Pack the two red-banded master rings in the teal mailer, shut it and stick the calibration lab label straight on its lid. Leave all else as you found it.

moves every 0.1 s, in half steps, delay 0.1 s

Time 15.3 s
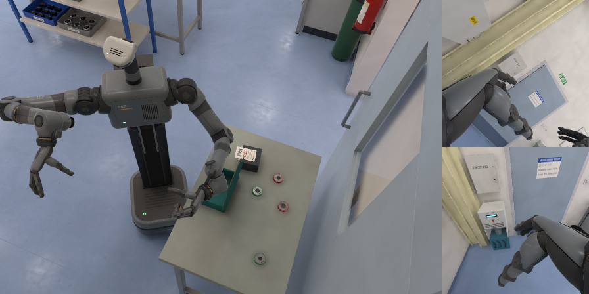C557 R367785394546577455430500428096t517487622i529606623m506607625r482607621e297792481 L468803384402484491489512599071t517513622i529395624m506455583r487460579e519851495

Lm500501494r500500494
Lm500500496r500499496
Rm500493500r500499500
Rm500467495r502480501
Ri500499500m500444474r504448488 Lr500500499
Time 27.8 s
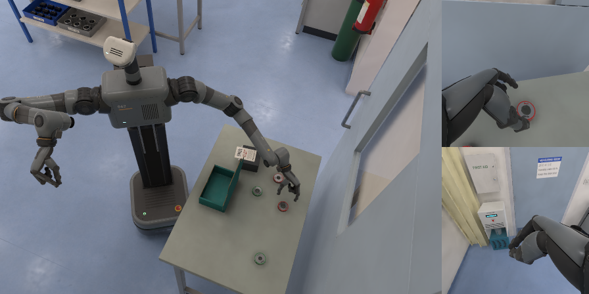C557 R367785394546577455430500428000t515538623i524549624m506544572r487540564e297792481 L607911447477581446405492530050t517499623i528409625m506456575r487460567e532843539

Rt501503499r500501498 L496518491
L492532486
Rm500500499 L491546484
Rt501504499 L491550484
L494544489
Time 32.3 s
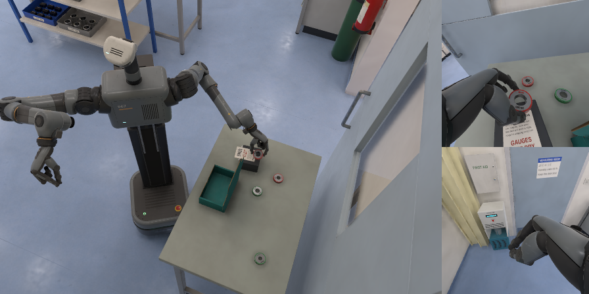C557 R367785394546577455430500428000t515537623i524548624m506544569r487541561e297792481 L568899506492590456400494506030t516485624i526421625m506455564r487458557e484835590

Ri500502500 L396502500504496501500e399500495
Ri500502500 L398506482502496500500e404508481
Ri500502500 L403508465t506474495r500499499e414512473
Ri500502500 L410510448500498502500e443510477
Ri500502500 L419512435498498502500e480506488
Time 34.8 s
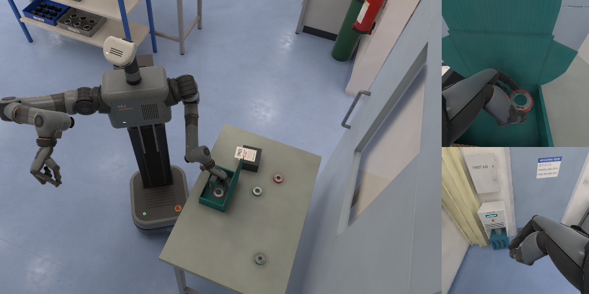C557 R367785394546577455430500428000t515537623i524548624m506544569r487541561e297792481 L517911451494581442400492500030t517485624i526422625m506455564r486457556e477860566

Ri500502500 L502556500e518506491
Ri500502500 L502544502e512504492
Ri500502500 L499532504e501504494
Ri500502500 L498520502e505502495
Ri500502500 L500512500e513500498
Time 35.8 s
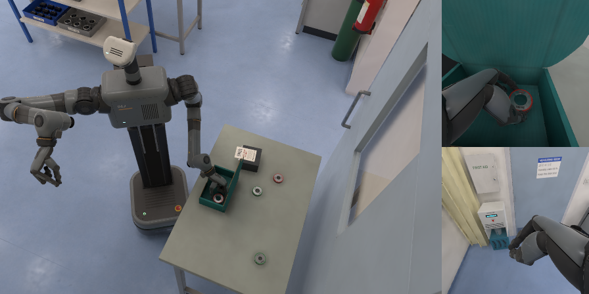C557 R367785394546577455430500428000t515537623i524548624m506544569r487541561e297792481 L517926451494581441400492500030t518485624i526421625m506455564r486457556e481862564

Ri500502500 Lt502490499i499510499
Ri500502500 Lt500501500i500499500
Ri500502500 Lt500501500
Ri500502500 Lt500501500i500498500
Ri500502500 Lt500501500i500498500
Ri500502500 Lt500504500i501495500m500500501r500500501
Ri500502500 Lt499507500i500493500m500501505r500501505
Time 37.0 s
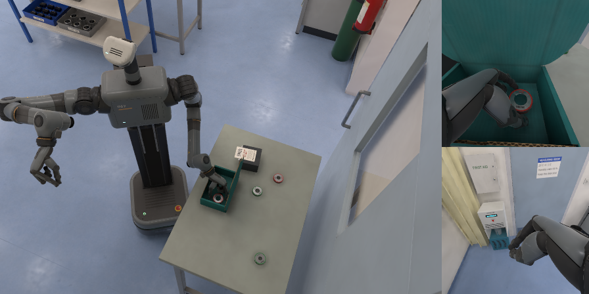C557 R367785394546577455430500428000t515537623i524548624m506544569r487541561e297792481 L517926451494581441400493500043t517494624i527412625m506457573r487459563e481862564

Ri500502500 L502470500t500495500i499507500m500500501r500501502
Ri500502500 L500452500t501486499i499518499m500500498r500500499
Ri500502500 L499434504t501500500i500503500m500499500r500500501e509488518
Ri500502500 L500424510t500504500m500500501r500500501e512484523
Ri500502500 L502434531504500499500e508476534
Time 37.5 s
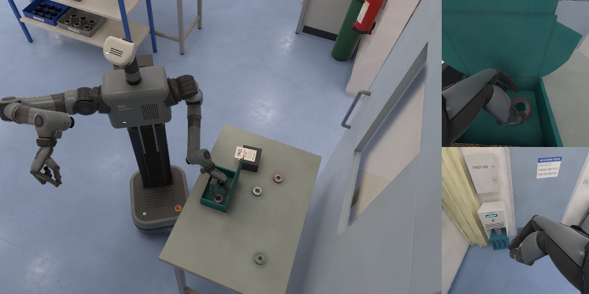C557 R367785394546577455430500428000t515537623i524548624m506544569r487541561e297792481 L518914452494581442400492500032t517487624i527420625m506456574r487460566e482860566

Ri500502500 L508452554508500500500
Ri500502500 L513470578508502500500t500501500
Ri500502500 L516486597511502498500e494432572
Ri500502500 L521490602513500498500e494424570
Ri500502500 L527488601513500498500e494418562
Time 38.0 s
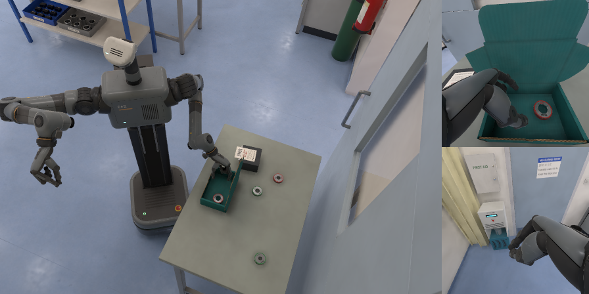C557 R367785394546577455431500428000t515537623i524548624m506544569r487541561e297792481 L521904472494586449400493500041t517493624i527415625m506456575r487460567e482848581

Ri500502500 L533490592511502498500e497420555
Ri500502500 L539490583510502500500e482436539
Ri500503500 L545490572510500500500e412484511
L548490565506500499500e377520484
L550490559505500497500e409522478
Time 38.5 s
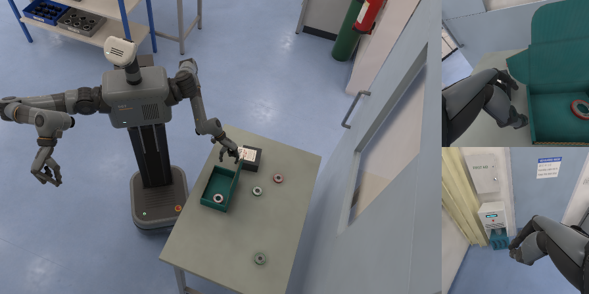C557 R368785394546577455430500428000t515537623i524548624m506544569r487541561e297792481 L532901495494590457400493500041t517493624i527415625m506456575r487460567e473831593

Ri500502500 L565490552505500497500e483506495
Ri500502500 L585492545
L602496530e569496510
L608496513498500500500e563522490
L605496496494500501500e551550469
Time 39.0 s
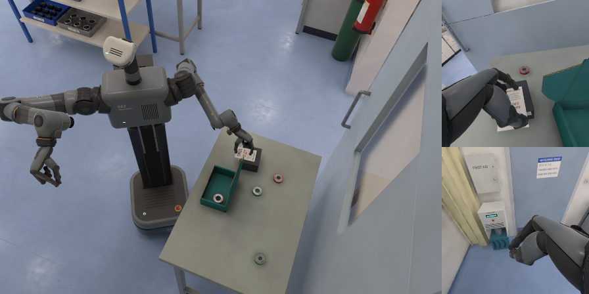C557 R367785394546577455431500428000t515537623i524548624m506544569r487541561e297792481 L554899507495591459400494501041t517493624i527415625m506456575r487460567e471833592

L600500481492500500500e555558460
L598504466490500500500e573544459
L598508460490500500500e583528461
L598516456488500500500e582522457
L594526455487500502500
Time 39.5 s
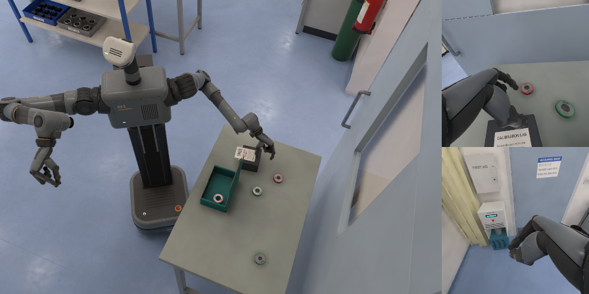C557 R367785394546576455431500428000t515537623i524548624m506544569r487541561e297792481 L582900499493587451400493503041t517493624i527415625m506456575r487460567e490843583

L588532458489500502500
L580536465490500500500
L562530475492500498500
L542522486494498499500
L520514494
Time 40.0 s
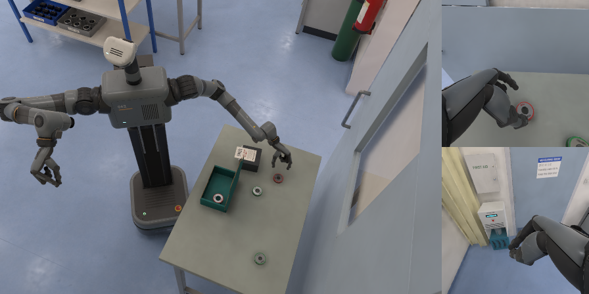C557 R367785394546577455431500428000t515537623i524548624m506544569r487541561e297792481 L603908489491581442400492504041t517493624i527415625m506456575r487460567e510847569

Ri500502500 L506506499
hold
hold
hold
hold
L496512497t500505500i500495500
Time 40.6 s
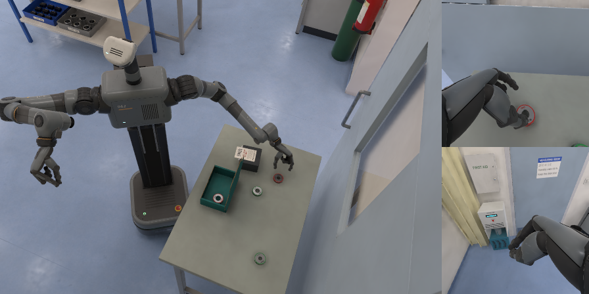C557 R367785394546577455430500428000t515537623i524548624m506544569r487541561e297792481 L605909489492581442400492503041t517493624i527415625m506456575r487460567e512847567

L491524494t500506500i501494500
L487538491
L486548487
L490550488
Ri500502500 L496546489
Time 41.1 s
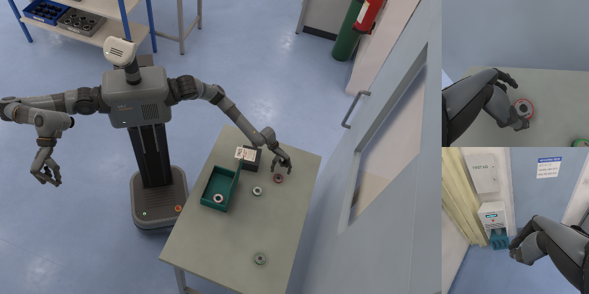C557 R367785394546577455430500428000t515537623i524548624m506544569r487541561e297792481 L602917487492581442400492503049t517498624i528409625m506456575r487460567e510851564

L497538493
L499528496
L498518498
L498510498
L500506500
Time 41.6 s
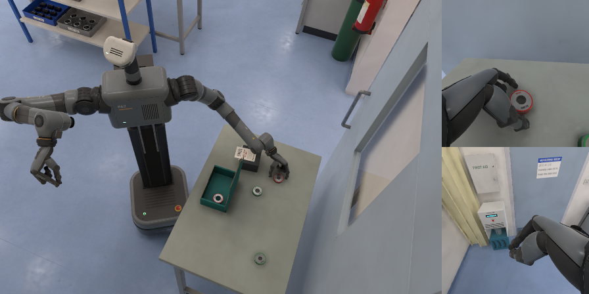C557 R367785394546577455430500428000t515537623i524548624m506544569r487541561e297792481 L602927485492581442400492504049t517499624i528409625m506456575r487460567e510855559

L500502500
hold
hold
Ri500502500 L500500500502502500500t500498500i500503500
L500498500506504499500t500493500i499509500
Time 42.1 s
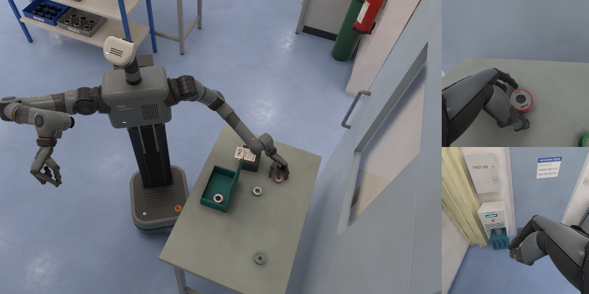C557 R367785394546577455430500428000t515537623i524548624m506544569r487541561e297792481 L601927484492581442400492504049t517498624i528409625m506456575r487460567e510855558

L502498500511506498500t500489500i499512500
L502498498513508496500t500490500i499512500
L501498496515510497500t500490500i499505500
L499498496517512497500t500502500i500501500
L500498498515510497500t500496499i499507499m500500499r500500499
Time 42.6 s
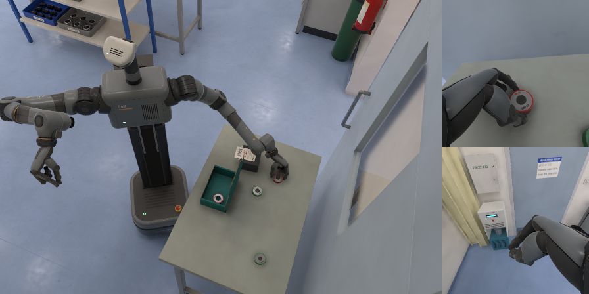C557 R367785394546577455430500428000t515537623i524548624m506544569r487541561e297792481 L602927484490587452401494510033t517488624i526421625m506456575r487460567e512854558

Ri500502500 L500498498511506498500t501486498i499517497m500500497r500500497
Ri500502500 L500498498506504499500t501475496i498525494
Lm500500497r500500497
Lt503472495i498526493m500500497r500500497
Lm500500497r500500497
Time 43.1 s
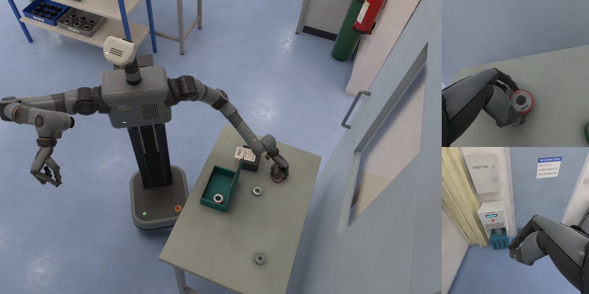C557 R367785394546577455430500428000t515537623i524548624m506544569r487541561e297792481 L602927484489591459401494514031t515487623i526423625m506456572r487460564e514852558

L500494502t505473495i498526493m500500497r500500497
L500486502m500500497r500500497
L499470504
L494456509m500500497r500499497
Ri500502500 L484442517500496500500e490480541
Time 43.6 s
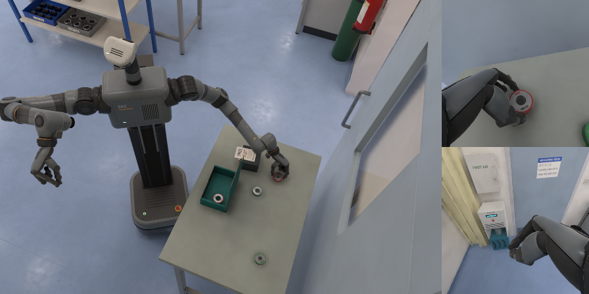C557 R368785394546577455430500428000t515537623i524548624m506544569r487541561e297792481 L602923485489591459401494514030t514487623i526423625m506456567r487460559e514851559

Ri500502500 L475434526502494500500t506473495m500500497
L459432535502492498500m500499498r500499499
L445434540502492498500
L432446546502492500500
L421458548502490500500
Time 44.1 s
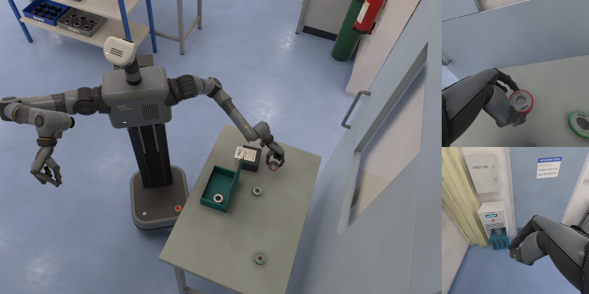C557 R368785394546577455430500428000t515537623i524548624m506544569r487541561e297792481 L591905494493592461400495507031t515487623i526423625m506455564r487458557e505846573

L413470548502490500500
L408480545502490500500
L405490538502492500500e406484531
L400494529502492502500e406484522
Ri500502500 L399498517502492502500e402488509
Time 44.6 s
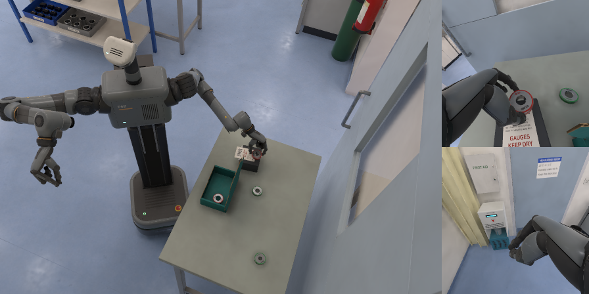C557 R367785394546577455430500428000t515537623i524548624m506544569r487541561e297792481 L567899506497592462400496497031t515487623i526423625m506455564r487458557e481843585

Ri500502500 L398502502502494500500e401492497
L401506483502494500500t507473495i498527493m500500499r500499499e408502482
L407508465502492502500e429504478
L414510449502486502500e463508482
L425512436504480503500e497520483
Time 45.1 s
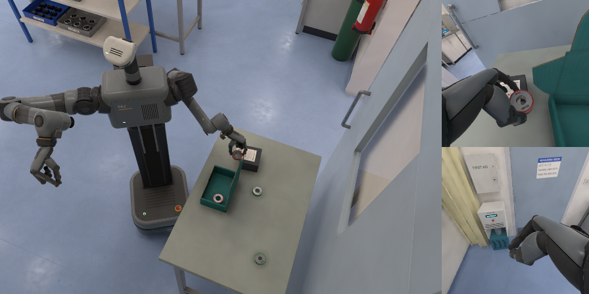C557 R367785394546577455430500428000t515537623i524548624m506544569r487541561e297792481 L540900503500593464401496488031t517487624i526424625m506455563r486457556e455842583

L436510422504474503500e526542472
L448510414506470503500e550562455
L457510408506468501500e568576434
L464508405506468501500e573580417
Ri500502500 L470506415506470503500e569568410
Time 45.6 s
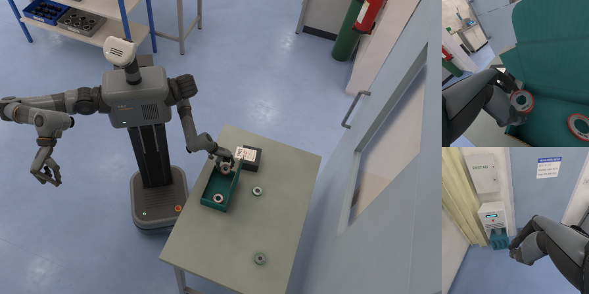C557 R367785394546577455430500428000t515537623i524548624m506544569r487541561e297792481 L525903481509595469408496461031t517487624i526424625m506455563r486457556e463855572

Ri500502500 L477504428506476503500e558552413
L484500448504482503500e537534434
L490498467502488502500e521520457
L494498487e510508480
L498498498
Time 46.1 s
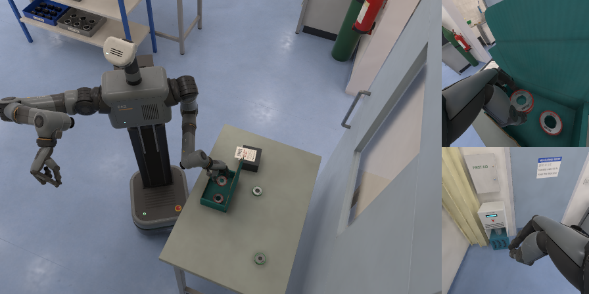C557 R367785394546577455430500428000t515537623i524548624m506544569r487541561e297792481 L520903466513596474417496444031t517487624i526424625m506455563r486457556e476868552

hold
hold
Ri500502500 L500514502e515496507
Ri500502500 L499532504t504472495e528494512
L501548504e522494511
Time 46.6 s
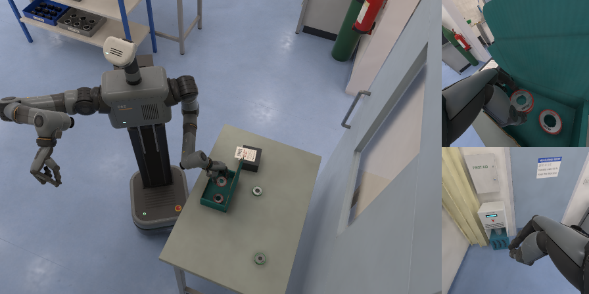C557 R367785394546577455430500428000t515537623i524548624m506544569r487541561e297792481 L520906466513596474417496444031t517487624i526424625m506455563r486457556e477868552

L501560504e519496508
L500560502e515498505
L500554502e506500499
Ri500502500 L500540500e500500498
Ri500502500 L498528500
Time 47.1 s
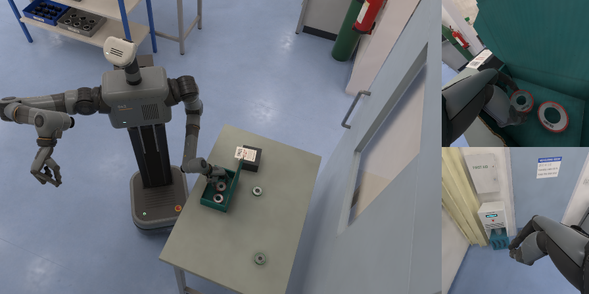C557 R367785394546577455430500428000t515537623i524548624m506544569r487541561e297792481 L520922467513596474417496445031t517487624i526424625m506455563r486457556e482867554

L498518502
L500510502
hold
hold
Ri500502500
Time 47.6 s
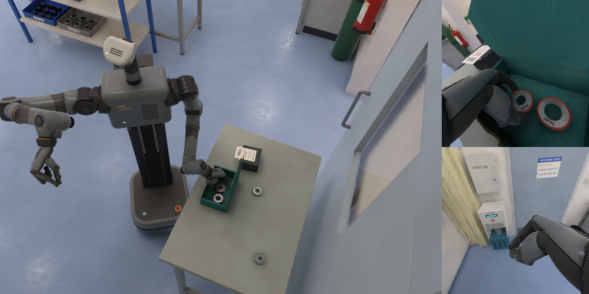C557 R367785394546577455430500428000t515537623i524548624m506544569r487541561e297792481 L520925467513596474417496445031t517487624i526424625m506455563r486457556e482867553

Ri500502500
hold
Re502512490
Re504524480
Ri500502500e507532473
Re505538473
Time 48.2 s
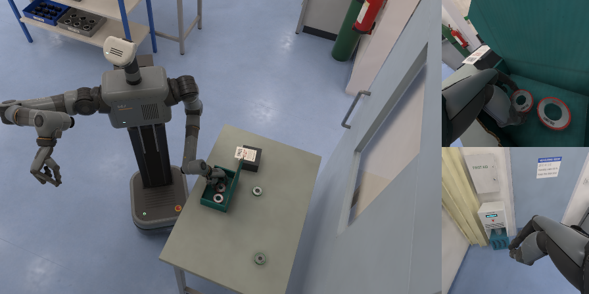C557 R367785394546577455430500428000t515537623i524548624m506544569r487541561e297794479 L520925467513596473417496445031t517487624i526424625m506455563r486457556e482867553

R504504499i500502500e507530473 L500502500t503480497i498519496
R511508496500496500500e505516483 Lt501494500i500506500
R520516492502490498500 Lt500501500i500499500
R531528486502484498500 Lt500501500i500499500
R543540480502480498500 Lt500502500i500498500
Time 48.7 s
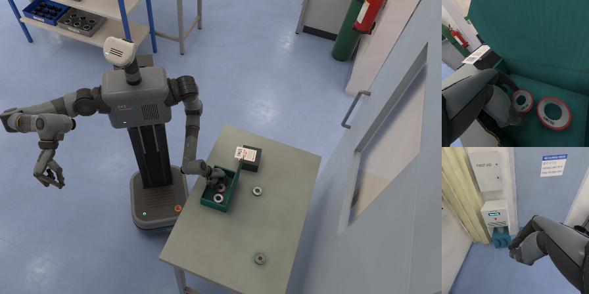C557 R370787393549577458434501425000t515537623i524548624m506544569r487541561e299801474 L520925467513596474417496445034t516489624i526422625m506455563r486457556e482867553

R550546475503478496500 Lt500502500i500498500
R552546474503476496500i500502500 Lt501505500i501494500m500501502r500501502
R554548474503474496500 L500498500i501493500m500500506r500502506
R556550474503474496500i500502500 L500492500t501502500i501493500m500499507r500503507
R556550474503474496500 L500480500i500497500m500499507r500502507
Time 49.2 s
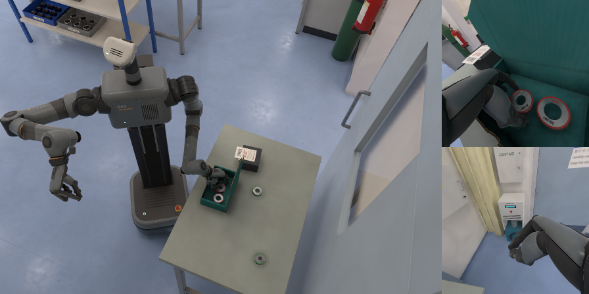C557 R385800386558577473453505412000t515537623i524548624m506544569r487541561e300802470 L520925467513596474417496445041t517494624i527415625m506456567r487459560e482867553

R554548474503474496500 L500466500t500499500i500501500m500500506r500501505
R554550472503474496500 L500446500
R556550472503474496500 L500432500i500501500m500501503r500500502e505494505
R556550474503474494500 L501426504496502497500e508490514
R556550474503474494500 L502428511491504492500e505488527
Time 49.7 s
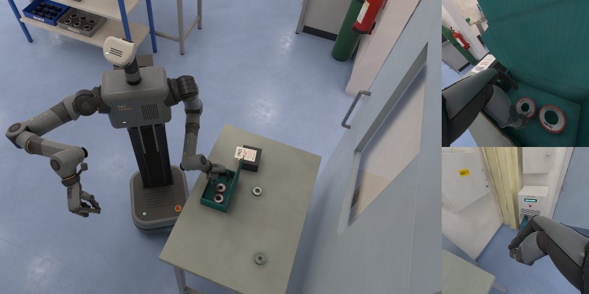C557 R400814379565576491476509403000t515537623i524548624m506544569r487541561e306809461 L520911467513595473417496445041t517493624i527415625m506456574r487460566e482867554

R556548476503476496500 L502440519484506489500e501478547
R556548476503476496500 L503452525476508485500e501464565
R556550476503474496500 L502458529473508482500e501452576
R558550475503474496500 L502462531471508482500
R556548474503476496500 L504462529471508482500
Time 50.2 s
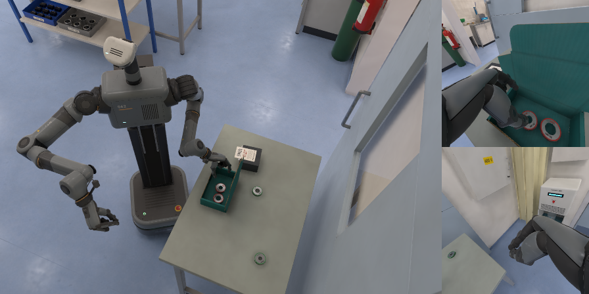C557 R417829372567573511503512401000t515537623i524548624m506544569r487541561e319820449 L521895473523584451412497452041t517493624i527415625m506456575r487460566e482855573

R556548474503476496500 L504464529471510482500
R554546476503476496500 L502466529473510482500e506430562
R547542479501478496500 L503470525477508483500e506436550
R534530484500486498500 L502478519482506488500e502452533
R520518490500492500500i500502500 L502488513487504493500e502468521
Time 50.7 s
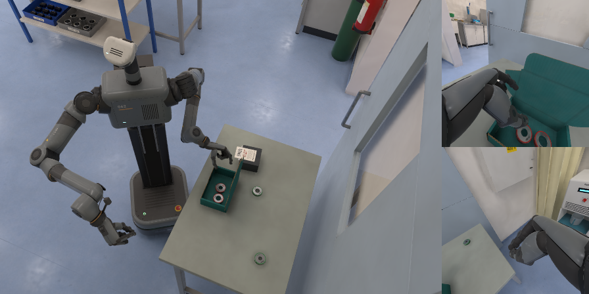C557 R430840366565571526523514404000t515537623i524548624m506544569r487541561e329824442 L522886479530568433409500459041t517493624i527415625m506456575r487460566e483841587

R509508496500496500500i500502500 L501494506
hold
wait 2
L500500500
hold
L498500498 B500500501
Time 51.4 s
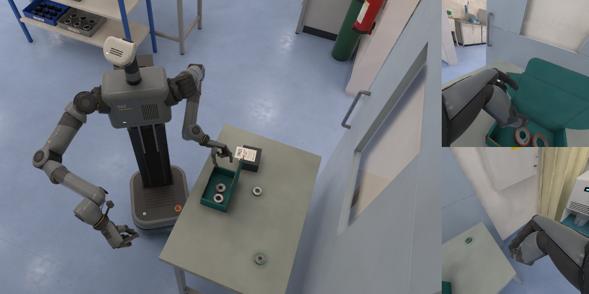C557 R432841366565571528525514404000t515537623i524548624m506544569r487541561e333825441 L522885480530564430408500460041t517493624i527415625m506456575r487460566e483836589

R502500500 L499500496 B499500502
R506500501 L499500494 B499500504
R508500502500498500500 L499500494 B498500506
R508498502 L500500492500502500500 B498500507
R508498502 L500500490 B497500508
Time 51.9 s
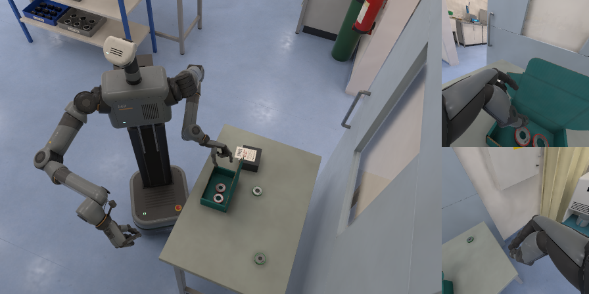C557 R435841366564571529527514405000t515537623i524548624m506544569r487541561e334825440 L522885480531565430409500459041t517493624i527415625m506456575r487460566e482838590

R508500502500498500500i500502500 L497500485500502500500 B497500510
R506502501 L495500483500504500500 B497500511
R506500501 L496498479 B496500512
R506500499 L495500475500504500500 B495500513
R506500501 L495500475500506500500 B495500514
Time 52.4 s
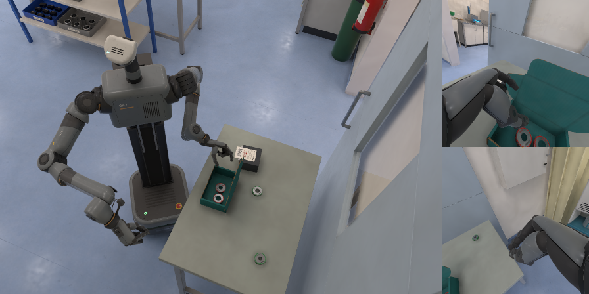C557 R443841369563571532532514406000t515537623i524548624m506544569r487541561e338825438 L523884481532564431409500458041t517493624i527415625m506456575r487460566e481842591

R506498503500498500500 L493500472500506500500 B495500515
R506498501 L492500468500506500500e514522480 B495500516
R506500501 L492500466500506500500e516522479 B495500517
R506500501i500502500 L493500464500506500500 B494500518
R506500501i500502500 L493500464500506500500 B493500519
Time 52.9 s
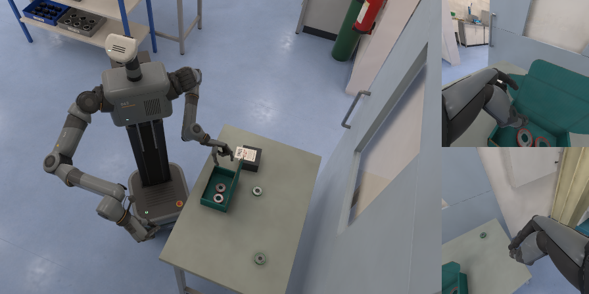C557 R453841375560571537538514409000t515537623i524548624m506544569r487541561e345825436 L523885482532564431409500458041t517493624i527415625m506456575r487460566e479848592

R504500503500498500500 L491500464500508500500 B493500520
R504498503 L490500459498508500500 B493500521
R506498501 L490500455500508500500 B493500522
L490500455500510500500 B493500522
R504500501 L489500453500510500500e518522471 B493500523
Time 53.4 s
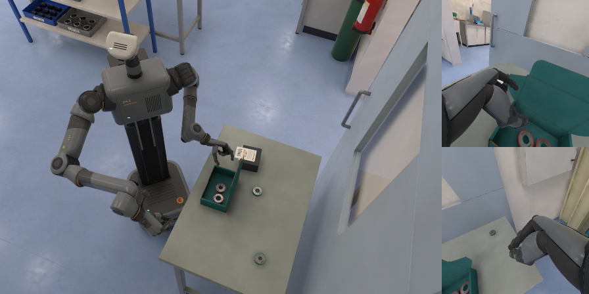C557 R466841382557571542546514413000t515537623i524548624m506544569r487541561e353825434 L524885483533564431410500457041t517493624i527415625m506456575r487460566e476855593

L489500453500510500500e519524467 B492500523
R502500502 L489498453500508502500e515524466 B492500524
R502500502 L487498453500510502500 B492500524
R502500500500498500500 L487500451500510500500 B492500524
Ri500502500 L488500449500510500500 B492500524
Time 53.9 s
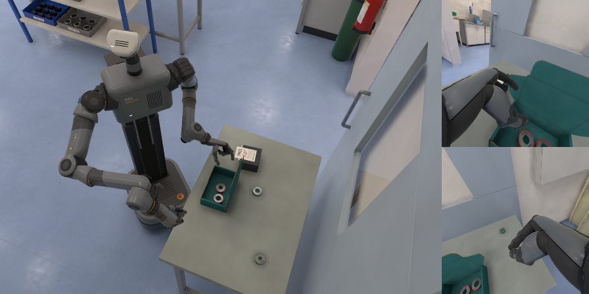C557 R480841393552571548555514418000t515537623i524548624m506544569r487541561e363825432 L524885483533564431410500457041t517493624i527415625m506456575r487460566e473863593

Ri500502500 L488500447500510500500 B492500524
L488500449500510500500 B492500525
L487500451500510500500 B491500525
L487500451500510500500 B492500524
L485500450500510500500e517512465 B492500523
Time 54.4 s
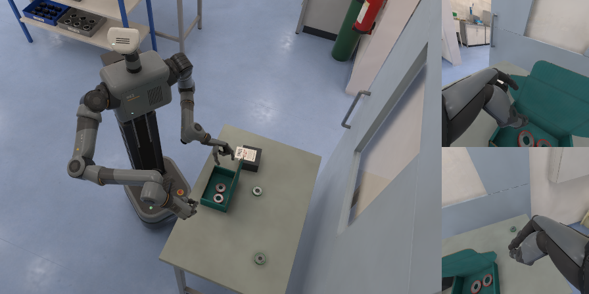C557 R491841403548571552562515423000t515537623i524548624m506544569r487541561e370825432 L524885483533565431410500457041t517493624i527415625m506456575r487460566e470867592

L486498448498510500500e519512467 B492500523
L488500449500510500500 B492500523
R498500500 L489500451500510502500 B493500523
Ri500502500 L489498453500510500500 B493500522
R498500500i500502500 L487500453500510500500 B493500522
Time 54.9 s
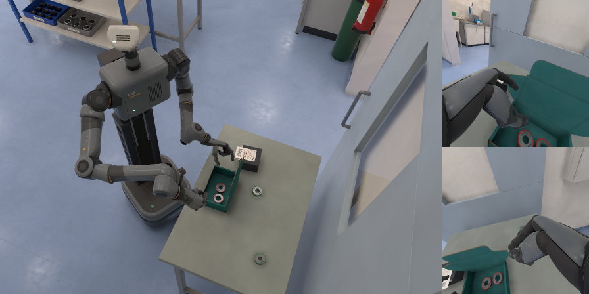C557 R501841414543571556569515429000t515537623i524548624m506544569r487541561e378825432 L524885483533564431409500457041t517493624i527415625m506456575r487460566e468870591

R496500497500502500500 L486500455500510500500 B493500521
L488500457500508500500 B493500520
R496498497 L488500457500508500500e514502472 B493500518
R494498497 L488498459500508500500e515502474 B494500518
R494500497 L489500461500508500500 B494500517
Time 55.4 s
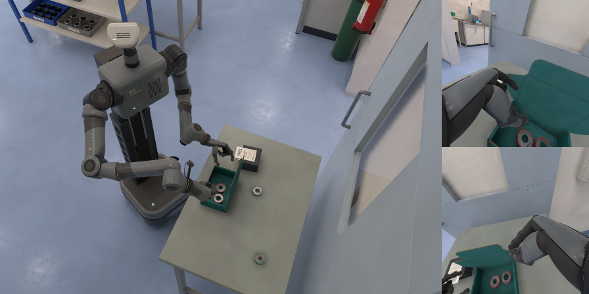C557 R508841424539571559574515434000t515537623i524548624m506544569r487541561e385825433 L524885482532564431409500458041t517493624i527415625m506456575r487460566e465872590

L489500463500508502500 B495500516
R496500497500502500500i500502500 L490500466498508502500 B495500515
R494500497i500502500 L490500467500506500500 B495500514
R494500497i500503500 L490498469500506500500 B496500512
R495498495 L489498471500506500500 B496500511
